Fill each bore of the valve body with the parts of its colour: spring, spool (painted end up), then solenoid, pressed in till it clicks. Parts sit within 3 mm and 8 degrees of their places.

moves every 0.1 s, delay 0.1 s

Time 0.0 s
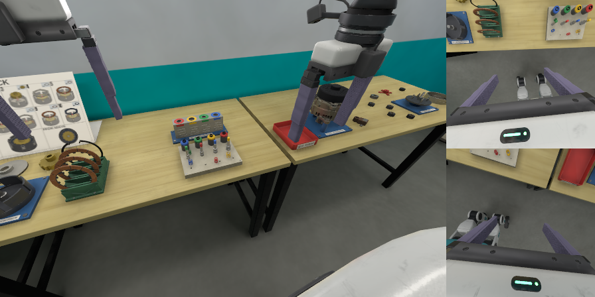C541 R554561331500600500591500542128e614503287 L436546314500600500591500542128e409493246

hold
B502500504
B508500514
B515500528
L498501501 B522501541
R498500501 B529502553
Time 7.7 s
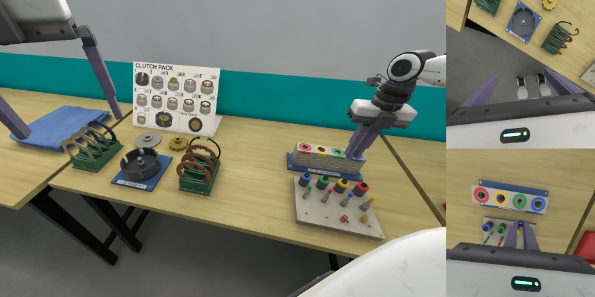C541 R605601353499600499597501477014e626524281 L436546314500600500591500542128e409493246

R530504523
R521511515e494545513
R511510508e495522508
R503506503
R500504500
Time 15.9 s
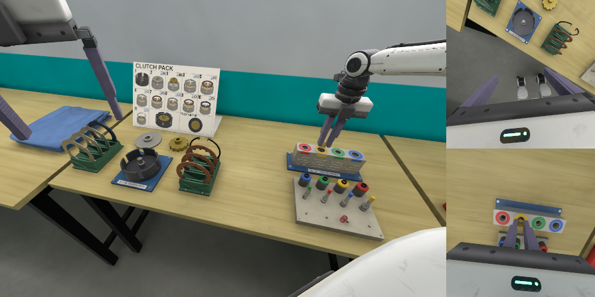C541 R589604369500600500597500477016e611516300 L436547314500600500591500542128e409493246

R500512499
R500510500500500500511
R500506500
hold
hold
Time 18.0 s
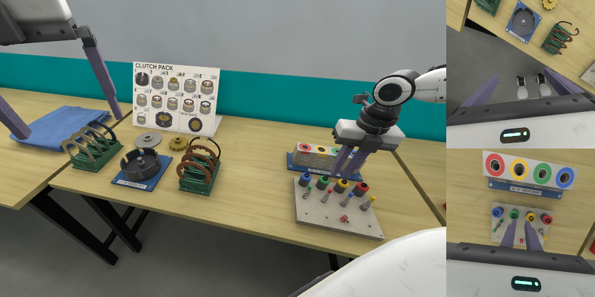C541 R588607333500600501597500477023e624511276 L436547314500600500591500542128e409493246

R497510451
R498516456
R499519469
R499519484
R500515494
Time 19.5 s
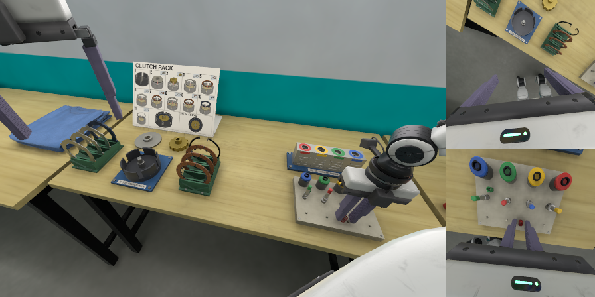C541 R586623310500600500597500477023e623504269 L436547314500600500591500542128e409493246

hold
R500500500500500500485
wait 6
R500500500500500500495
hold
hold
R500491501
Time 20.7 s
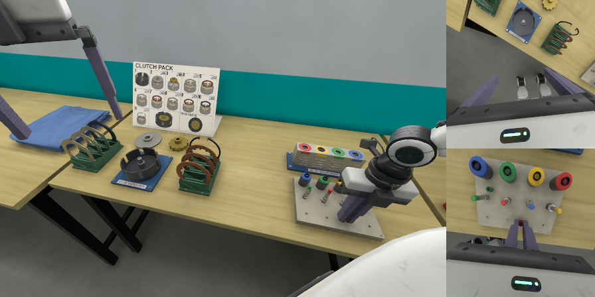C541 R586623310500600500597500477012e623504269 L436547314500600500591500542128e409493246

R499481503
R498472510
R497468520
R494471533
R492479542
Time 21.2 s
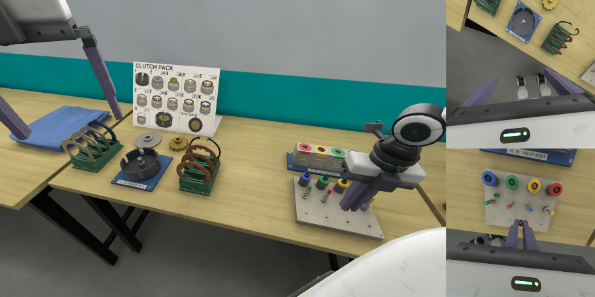C541 R585610317500600500597500477012e623502267 L436547314500600500591500542128e409493246

R492487547e502522530
R492491548
R493494544
R494495539
R494495536e491513525
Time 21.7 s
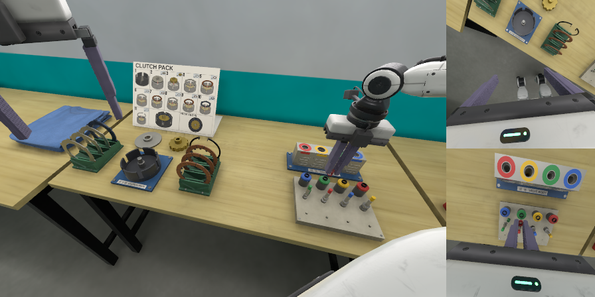C541 R581604339500600499597500477012e623515281 L436547314500600500591500542128e409493245

R494495536e480489526
R493496537e474480526
R492497539e472484527
R492498542
R493500538
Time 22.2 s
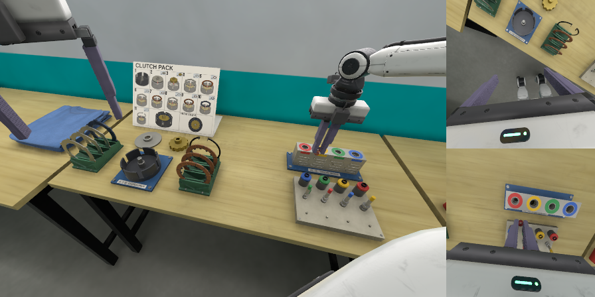C541 R578601360500600499597500477012e612512297 L436546314500600500591500542128e409493246

R495505527
R497507515
R499506505
R500504501
hold
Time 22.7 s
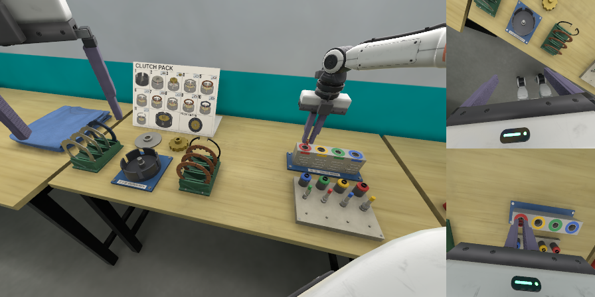C541 R576604372500600500597500477012e602512306 L436547314500600500591500542128e409493246

hold
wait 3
R501500499
hold
hold
hold
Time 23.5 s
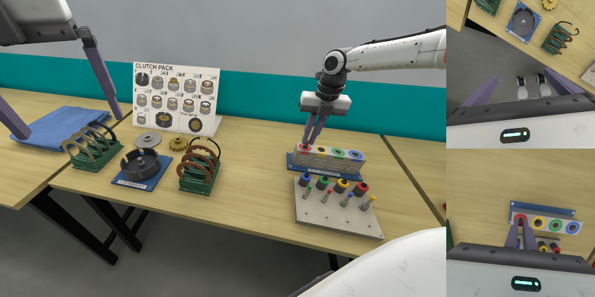C541 R576604372500600500597500477012e603513306 L436547314500600500591500542128e409493246

R500506500
R501511499
R501511499
R500509500501500500511
R500506500
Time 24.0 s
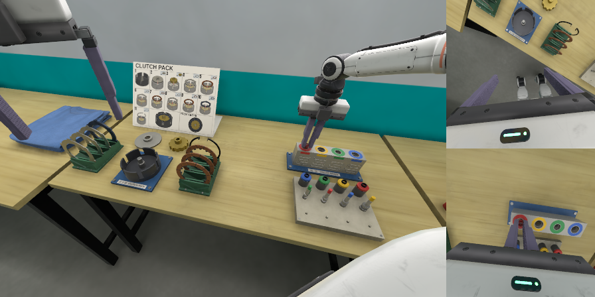C541 R576608372500600500597500477012e603514306 L436547314500600500591500542128e409493246

R500502500500500500500
hold
hold
hold
hold
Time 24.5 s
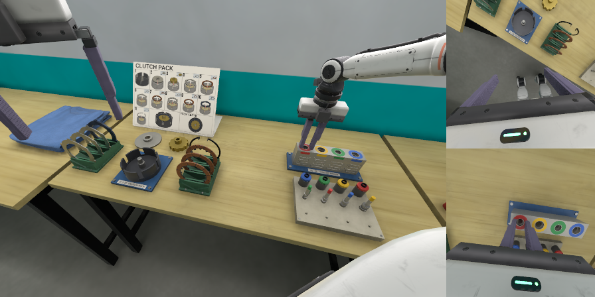C541 R576609372500600500597500477023e603514307 L436547314500600500591500542128e409493246

hold
R499496496500501500500
R498491490500502500500
R496491476500504500500
R494493462500505500500
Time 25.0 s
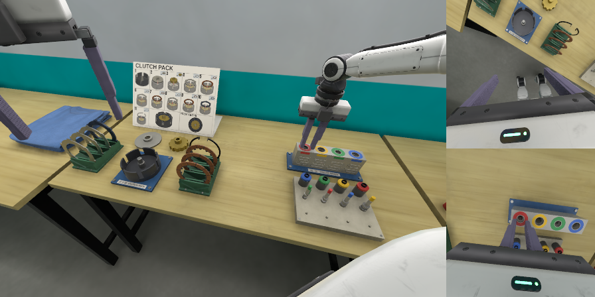C541 R576607368500600500597500475023e604513305 L436547314500600500591500542128e409493246

R493495455500506500500
R493498453499506500500e523501474
R492503453499506500500e520503476
R493508454499507500500e517504478
R494517462499507500500
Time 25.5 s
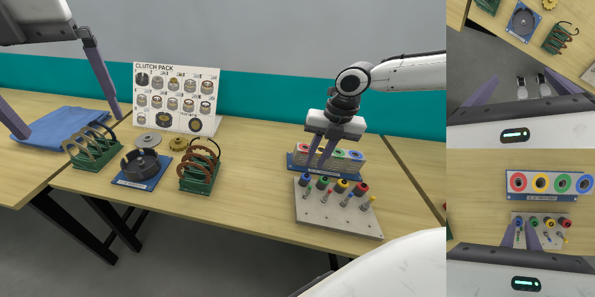C541 R571606344500600501593501464023e617513291 L436547314500600500591500542128e409493246

R496524473499506500500
R498524485499506500500
R500519494499506500500
R500512498499504500500
R500506500
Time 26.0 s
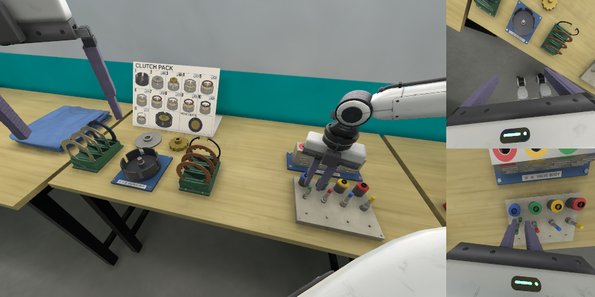C541 R570617333500600500588500453023e620516288 L436547314500600500591500542128e409493246

hold
hold
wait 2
R499506501
R499512501
R500513501
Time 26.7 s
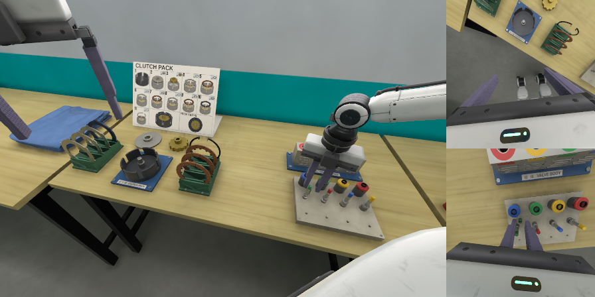C541 R570619334500600500588500453023e620518289 L436547314500600500591500542128e409493246

R500509501
R500504500
R500501500
hold
R500500500500500500484
hold
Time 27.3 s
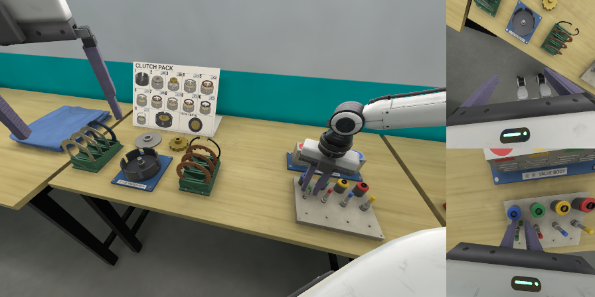C541 R570623334500600500588500453023e620520290 L436547314500600500591500542128e409493246

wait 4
R500500500500500500496
hold
hold
R500490500500500500504
R501478500500499500500
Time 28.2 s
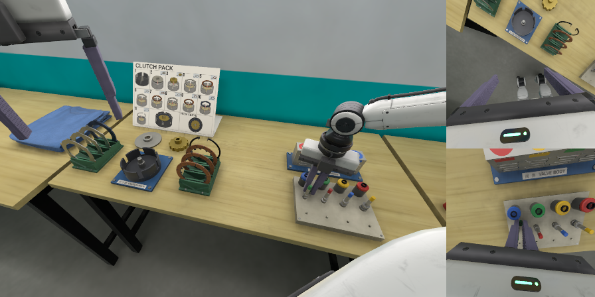C541 R570622334500600500588500453010e620519290 L436547314500600500591500542128e409493246

R502464502500497500500
R505455504500495500500
R512460510500495500500
R519473517499495500500
R528487526499494500500e500501501
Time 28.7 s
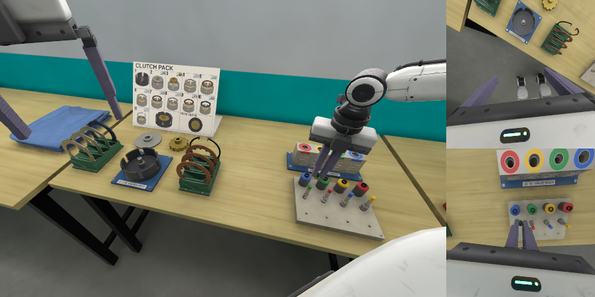C541 R573604336499600501591501458010e621512284 L436547314500600500591500542128e409493246

R535496534500494499500
R538499537500495499500
R539499537501495499500
R538499536501495499500
R536501534501495499500
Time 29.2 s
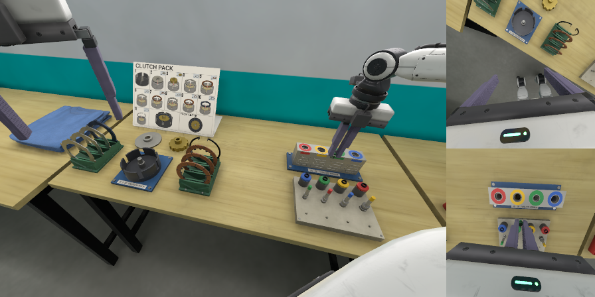C541 R591600354499600499595501468010e621517287 L436547314500600500591500542128e409493245

R526507526501495499500
R516511516501495499500
R507509508501496499500
R502506503
hold
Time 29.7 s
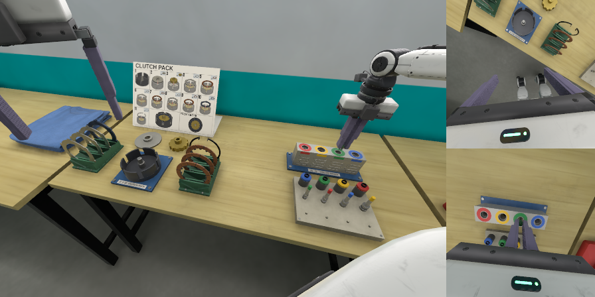C541 R603603365500600500597500477010e618519293 L436547314500600500591500542128e409493245

hold
hold
R499506500
R499511501
R500512501
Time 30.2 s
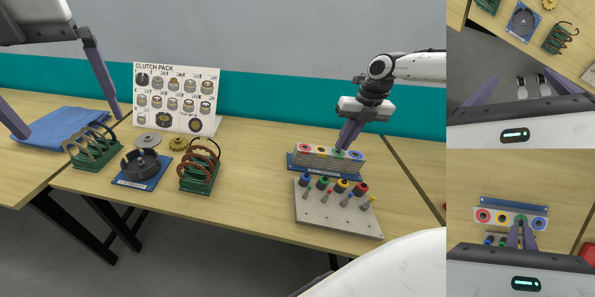C541 R603606366500600500597500477010e617520294 L436547314500600500591500542128e409493246

R500510501500500501511
R500506500
hold
hold
hold
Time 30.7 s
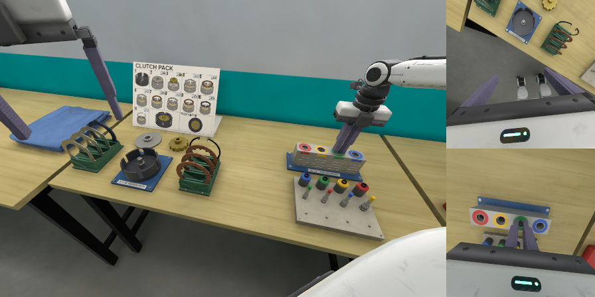C541 R603609366500600500597500477021e617521295 L436547314500600500591500542128e409493246

hold
hold
hold
R498495494
R497490487e509499487
R495490478e511493480
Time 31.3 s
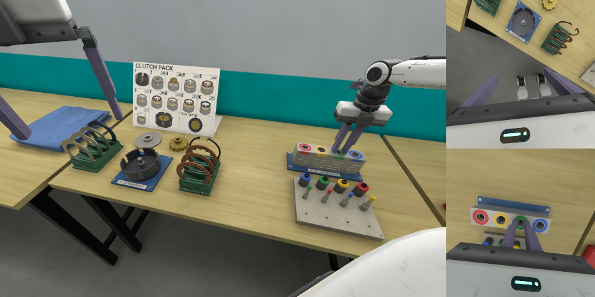C541 R603608364499600500597501477021e619521292 L436547314500600500591500542128e409493245

R493493472e508484479
R492494469e505478478
R491494461e503472474
R490496451
R489497446
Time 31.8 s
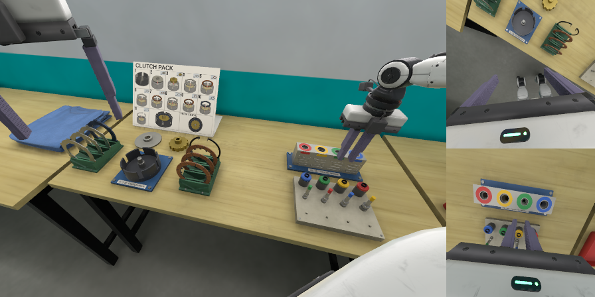C541 R599604349500600501597500477021e622512281 L436547314500600500591500542128e409493246

R489499447
R490503457499500500500
R493507470
R497508484
R499507495
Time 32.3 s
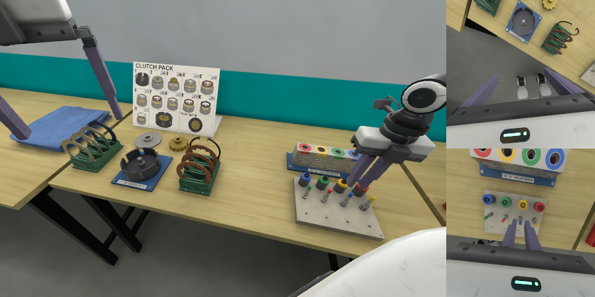C541 R593605325500600501597500477021e621499266 L436547314500600500591500542128e409493246

R500504500
hold
hold
R500514500
R500526501
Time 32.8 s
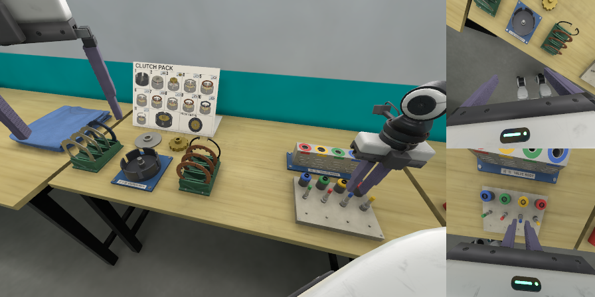C541 R593607323500600500597500477021e621499266 L436547314500600500591500542128e409493246

R500522501
R500512500
hold
hold
R500500500
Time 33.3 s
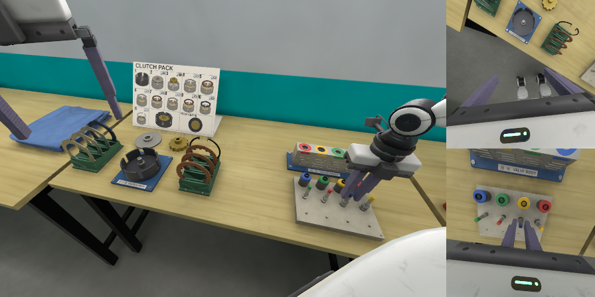C541 R593616323500600500597500477021e622503271 L436547314500600500591500542128e409493246

R500500500500500500485
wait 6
R500500500500500500496
hold
hold
R500491500
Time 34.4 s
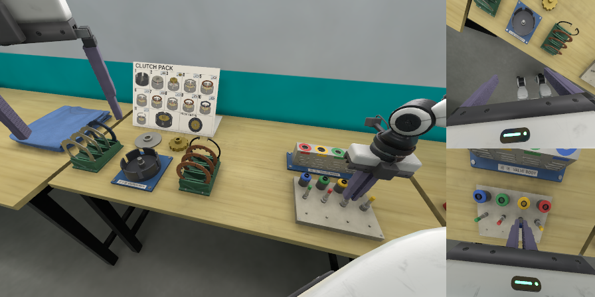C541 R593616323500600500597500477008e622503271 L436547314500600500591500542128e409493246

R500480501
R502466504
R505457508e495486485
R511460517
R516469526
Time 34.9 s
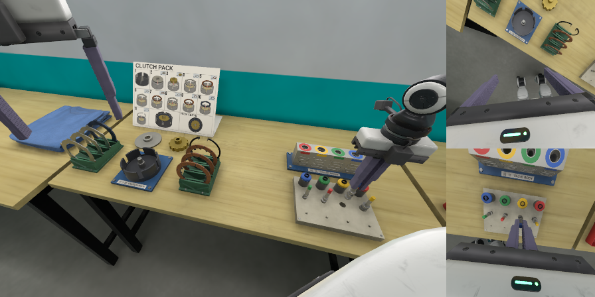C541 R594602325500600500597500477008e621498265 L436547314500600500591500542128e409493246

R521481536
R525490541
R526494543
R526494544e499519530
R526495543e496519530
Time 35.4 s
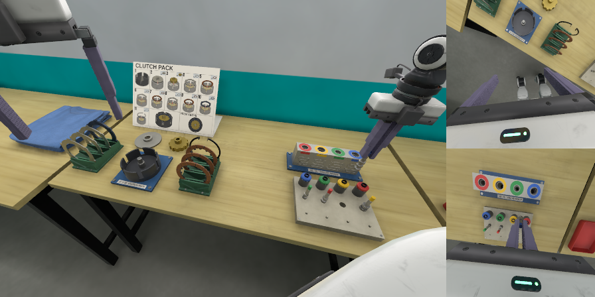C541 R607591347499600499597501477008e622507278 L436547314500600500591500542128e409493245

R524498539e494518528
R518504528
R511508517
R505507509
R501505503
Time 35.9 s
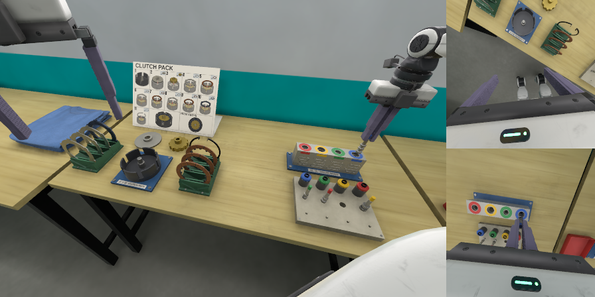C541 R616592361499600499597501477008e619513288 L436547314500600500591500542128e409493245

hold
R499501500
hold
R500500500
R500500500
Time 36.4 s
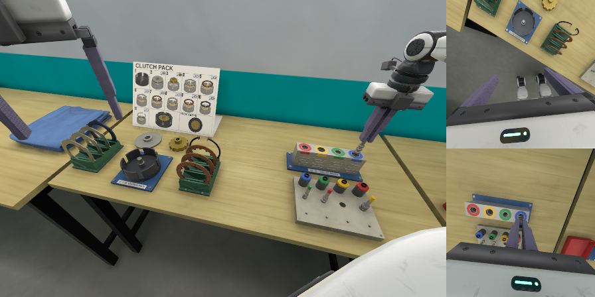C541 R617594362500600500597500477008e619514288 L436547314500600500591500542128e409493246

R500505500
R500510500
R500513500
R500515500
R500519500
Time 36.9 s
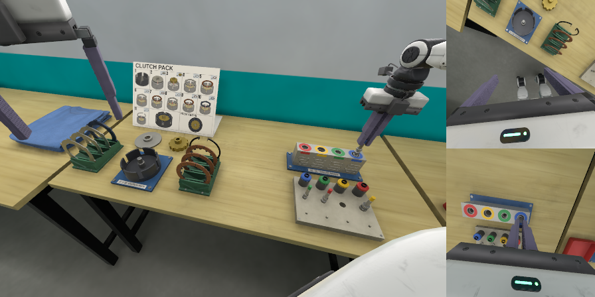C541 R617599363500600500597500477008e620517289 L436547314500600500591500542128e409493246

R499522499
R499518500
R499512500500500500512
hold
R500501499
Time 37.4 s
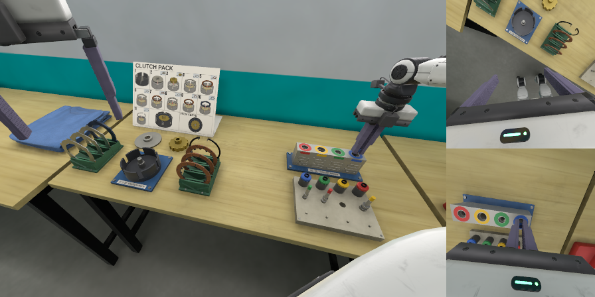C541 R617607362500600500597500477008e620520290 L436547314500600500591500542128e409493246

hold
R500500500
hold
hold
hold
R500491498
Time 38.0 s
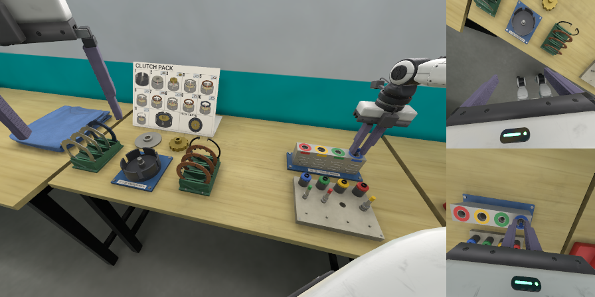C541 R617607362500600500597500477020e620520290 L436547314500600500591500542128e409493246

R499482495e499486494
R495477484e500476485
R493478471e503472474
R491485459e504470466
R489493452e502470462
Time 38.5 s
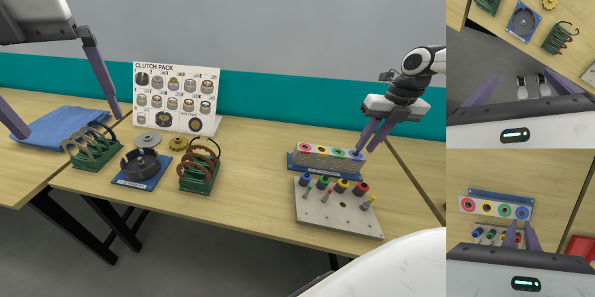C541 R614598353500600501597500477020e621507279 L436546314500600500591500542128e409493246

R489501449e500473462
R488506449e497476465
R489510451e496480469
R490514457e496486475
R493517471e497494488
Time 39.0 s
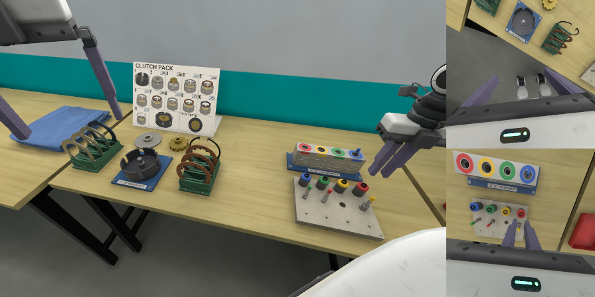C541 R609600328500600501597500477020e620497263 L436547314500600500591500542128e409493246

R496517485e500500499
R499513494e501502504
R500508499
R500503500
hold
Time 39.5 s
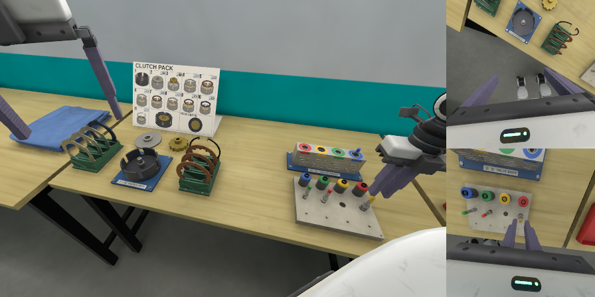C541 R607607320500600500597500477020e620495260 L436547314500600500591500542128e409493246

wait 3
R500500501
hold
hold
R500513500
R500525501
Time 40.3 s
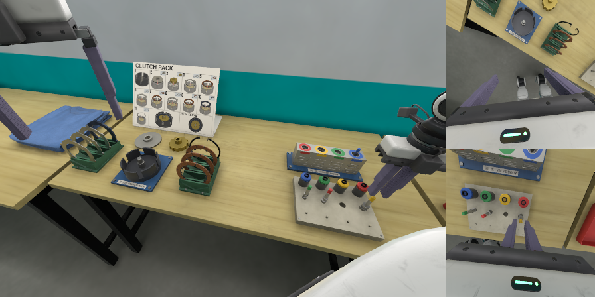C541 R607607320500600500597500477020e620496261 L436547314500600500591500542128e409493246

R500522501
R500512500
R500505500
hold
hold
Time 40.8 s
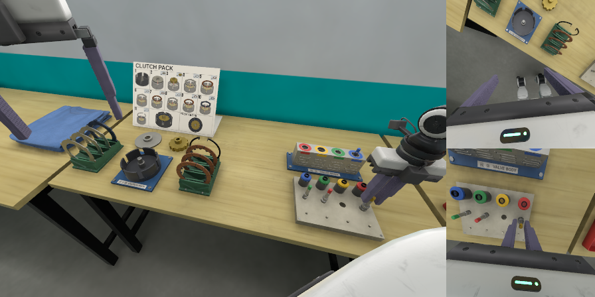C541 R607616320500600500597500477020e622499265 L436547314500600500591500542128e409493246

R500499500500500500486
hold
hold
hold
hold
hold
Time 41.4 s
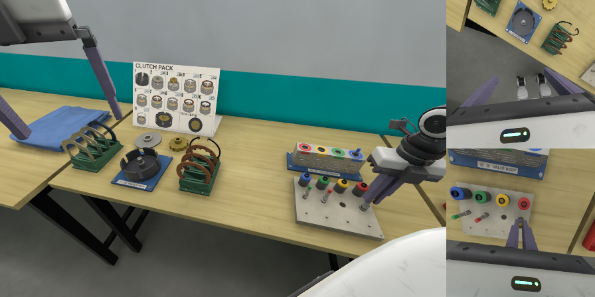C541 R607616320500600500597500477009e621499265 L436547314500600500591500542128e409493246

hold
R500500500500500500496
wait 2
R500491500
R500480501
R497469509
R493463519
R489467531
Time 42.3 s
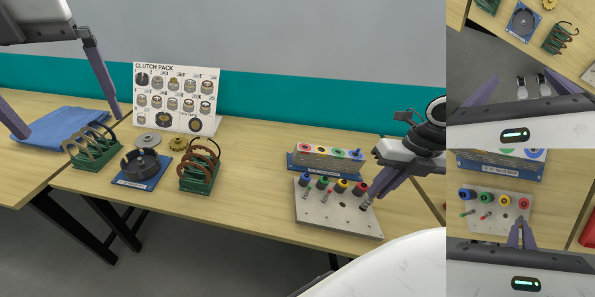C541 R606608322500600500597500477008e621497262 L436547314500600500591500542128e409493246

R486474540e498507525
R484481545e497511534
R483485547e496515537
R483487548e492516539
R483488549e486512539
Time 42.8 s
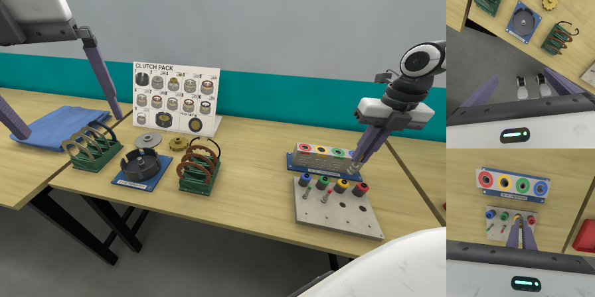C541 R599594343500600499597499477008e619502276 L436547314500600500591500542128e409493246

R483490548e479506539
R484494545e474502537
R487502533
R492508520
R497508510
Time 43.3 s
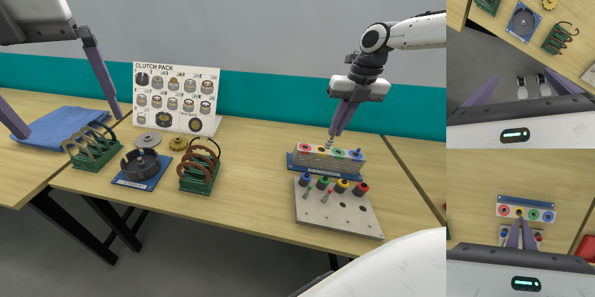C541 R590591367500600499597499477008e608505296 L436547314500600500591500542128e409493245

R499505504
hold
hold
hold
R500505500
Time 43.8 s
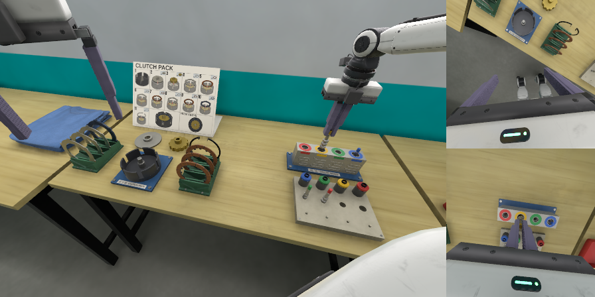C541 R589593369500600500597500477008e606506299 L436547314500600500591500542128e409493246

R500511500
R500514500
R499515500
R499519500
R500521500
